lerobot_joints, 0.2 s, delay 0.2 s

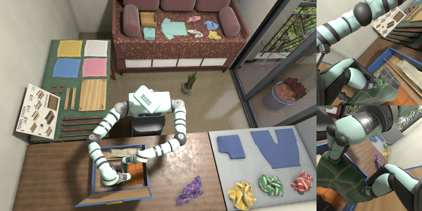R joints 102 63 -67 71 154 -101 -23, 590 -204 269, 0 -9 -100, 4 99 -9, 0, tips 13 29 105, 14 43 105, 2 41 106. L joints 119 22 -75 71 131 -61 3, 484 -202 270, -1 -9 -100, -6 99 -9, 0, tips 12 -29 106, 19 -40 105, 3 -41 107. Torso joints 164. Base. Camera 706 -114 1580, -44 13 -89, 10 99 9
{"right_j1.pos": 102.2, "right_j2.pos": 63.3, "right_j3.pos": -67.0, "right_j4.pos": 71.3, "right_j5.pos": 154.2, "right_j6.pos": -101.4, "right_j7.pos": -22.5, "right_grip.pos": 0, "right_thumb_x.pos": 13.1, "right_thumb_y.pos": 29.5, "right_thumb_z.pos": 104.7, "right_index_x.pos": 14.1, "right_index_y.pos": 42.5, "right_index_z.pos": 105.1, "right_middle_x.pos": 2.0, "right_middle_y.pos": 41.1, "right_middle_z.pos": 106.0, "left_j1.pos": 118.6, "left_j2.pos": 21.6, "left_j3.pos": -74.9, "left_j4.pos": 71.3, "left_j5.pos": 131.0, "left_j6.pos": -61.4, "left_j7.pos": 3.1, "left_grip.pos": 0, "left_thumb_x.pos": 12.3, "left_thumb_y.pos": -28.6, "left_thumb_z.pos": 105.9, "left_index_x.pos": 19.2, "left_index_y.pos": -39.8, "left_index_z.pos": 104.7, "left_middle_x.pos": 3.2, "left_middle_y.pos": -41.3, "left_middle_z.pos": 106.6, "t1.pos": 164.2, "forward.pos": 0.0, "left.pos": 0.0, "turn_left.pos": 0.0}

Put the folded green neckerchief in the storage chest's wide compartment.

{"right_j1.pos": 100.4, "right_j2.pos": 66.0, "right_j3.pos": -70.2, "right_j4.pos": 72.8, "right_j5.pos": 150.8, "right_j6.pos": -101.6, "right_j7.pos": -25.7, "right_grip.pos": 0, "right_thumb_x.pos": 14.1, "right_thumb_y.pos": 47.4, "right_thumb_z.pos": 98.1, "right_index_x.pos": 16.2, "right_index_y.pos": 32.0, "right_index_z.pos": 100.6, "right_middle_x.pos": 3.6, "right_middle_y.pos": 34.3, "right_middle_z.pos": 102.5, "left_j1.pos": 113.9, "left_j2.pos": 15.7, "left_j3.pos": -74.5, "left_j4.pos": 68.2, "left_j5.pos": 123.9, "left_j6.pos": -51.9, "left_j7.pos": -0.5, "left_grip.pos": 0, "left_thumb_x.pos": 14.5, "left_thumb_y.pos": -51.4, "left_thumb_z.pos": 97.7, "left_index_x.pos": 15.8, "left_index_y.pos": -28.2, "left_index_z.pos": 99.3, "left_middle_x.pos": 3.9, "left_middle_y.pos": -33.0, "left_middle_z.pos": 102.5, "t1.pos": 164.1, "forward.pos": 0.0, "left.pos": 0.0, "turn_left.pos": 0.0}
